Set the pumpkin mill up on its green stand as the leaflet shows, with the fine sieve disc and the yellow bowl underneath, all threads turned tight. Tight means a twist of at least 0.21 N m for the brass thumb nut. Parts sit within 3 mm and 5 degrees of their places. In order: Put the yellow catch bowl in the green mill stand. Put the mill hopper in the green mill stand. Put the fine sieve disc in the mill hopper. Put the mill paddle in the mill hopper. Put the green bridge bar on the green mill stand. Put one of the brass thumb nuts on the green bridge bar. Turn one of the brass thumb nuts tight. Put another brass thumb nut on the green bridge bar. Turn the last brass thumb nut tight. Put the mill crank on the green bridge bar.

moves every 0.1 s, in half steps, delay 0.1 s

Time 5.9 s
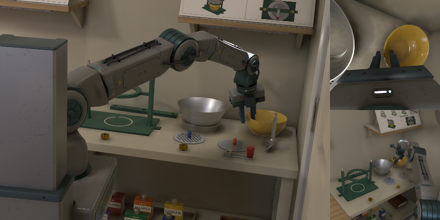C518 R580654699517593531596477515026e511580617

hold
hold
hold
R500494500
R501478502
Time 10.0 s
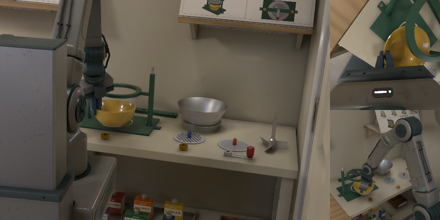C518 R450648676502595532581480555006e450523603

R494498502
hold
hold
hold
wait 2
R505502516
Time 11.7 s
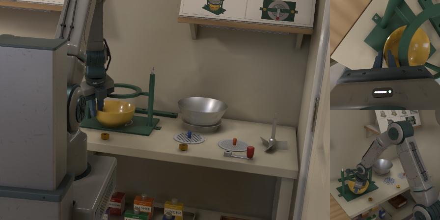C518 R451653688501594533581480555014e452529613

R500474490
R500466487
R500468487500504500500
R500478490500512503500
R500490490501524504500
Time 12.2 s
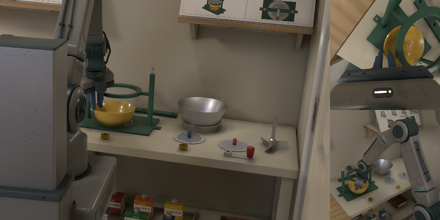C518 R450646685501594533582480553014e451525607

R500496487502542509500
R498498484503556510500
R501496484503558510500
R500498487503550508500
R502500489502536506500
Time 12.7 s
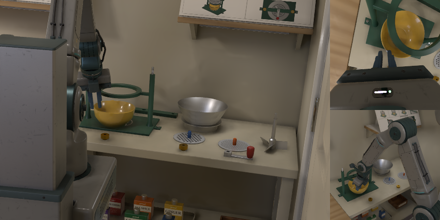C518 R450644681508594533598487513014e443523604

R500502493502528503540
R504506495504530505540
R502512493502536506540
R506522491502550509532
R506530491503560510500
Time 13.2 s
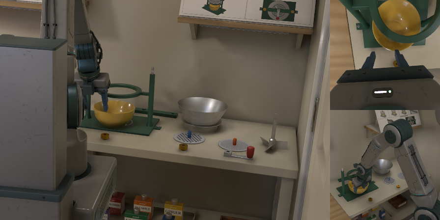C518 R451647679514594532598493480072e435523604

R507530492504556509500
R506522495505542506500
R505510496502522503500
hold
R500500500
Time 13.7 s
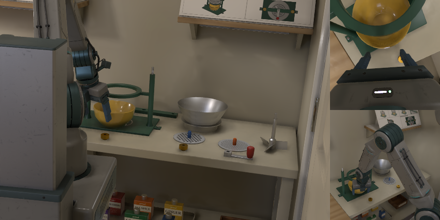C518 R452652678519594529583500445086e426527609

hold
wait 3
R509502516
R517502532
R519502536
R519500528
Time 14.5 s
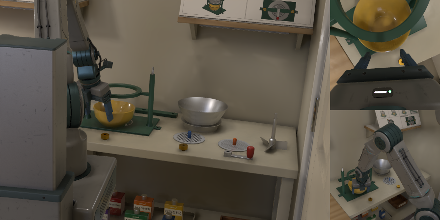C518 R454653681519594529584500445086e427529611

R515500524
R515500524
R512500519
R508500511
R504500505
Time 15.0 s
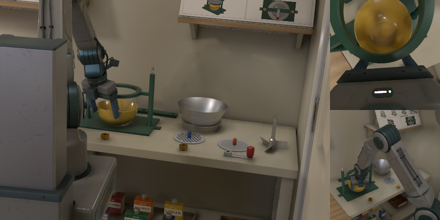C518 R458653688519594528584500445086e430531615

hold
R501498502
hold
hold
hold
R500500500
hold
hold
R501500502
hold
R501500502
R501500502
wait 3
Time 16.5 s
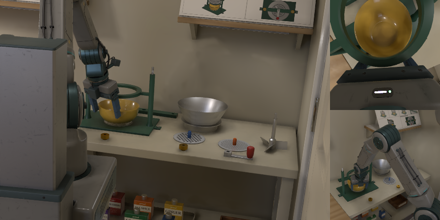C518 R459653689519594529584500445086e431532616

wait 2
R492490486
R484482469
R490478457500500503500
R507484450501504504500
R530488447503514508500
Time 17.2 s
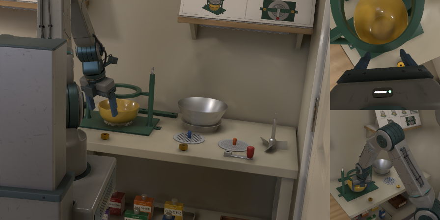C518 R457649682518594529583501445086e430528611

R549488448503524510460
R568488447506536515460
R580488447510546517460
R588484457512552519500
R592484469512556519500
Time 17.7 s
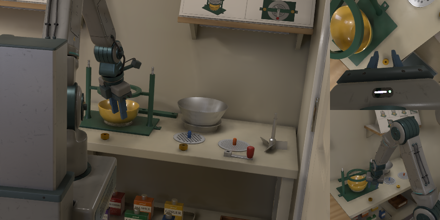C518 R474646668515594530561515422034e442521601

R596486488513560518500
R599486506515560516500
R598486524516560515500
R595486536518558514500
R592486546520556513500
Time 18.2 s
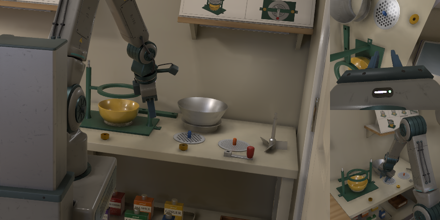C518 R500642668518592534508534406034e455521599

R590486550520554513500
R583488550520550513500
R575490546518544511500
R558490534514534509500
R537492522510522507500
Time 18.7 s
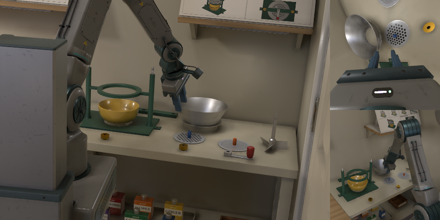C518 R522638681524588540461547420034e462528608

R518496511507512502500
hold
hold
hold
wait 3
R505512514498500501492
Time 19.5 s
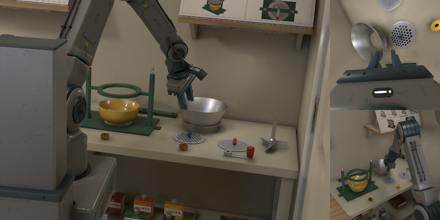C518 R526638683525587542454549426034e464530610

R511528524
R513542528499498498500
R514546525
R511540522500500500500
R509532516
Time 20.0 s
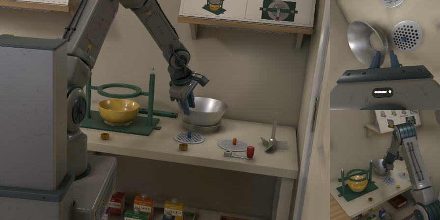C518 R529646688525588541455548425026e468536617

R505516506
hold
hold
R500500500500500500474
hold
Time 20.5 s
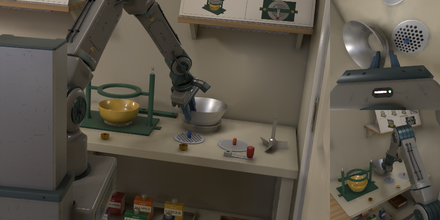C518 R530650690525588541455548425026e470539619

R500500500
hold
R500498500
R500486500
R500472500
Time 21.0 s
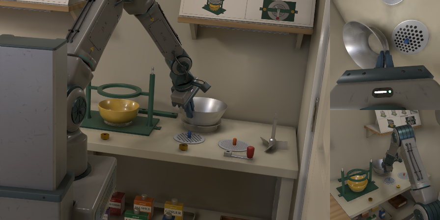C518 R530650690525588540454547425004e470539619

R500456503
R501450502503500498500
R500458500
R499472498
R501484502
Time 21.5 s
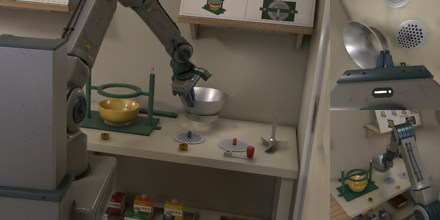C518 R530640690525588541455548425004e465535617

hold
R500498500
hold
R498496497
R488486487500502500500
R476470471498502501500
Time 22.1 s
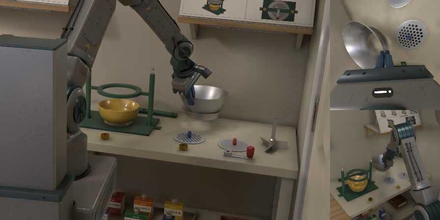C518 R530639690525588541455548425004e464534616

R462452456497504502500
R452444443495506504500
R446440438494506505500e453452440
R446436435494504505500
R446436435494504505500
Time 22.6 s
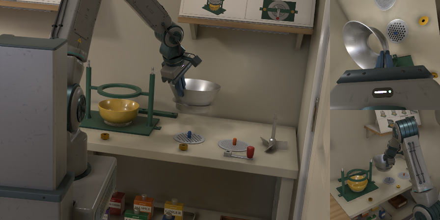C518 R519627678524591535450542424004e453524605

R442438439494504505500
R434442445494500505500
R427444450494496505500
R419450458495492504500
R410458470500486503500
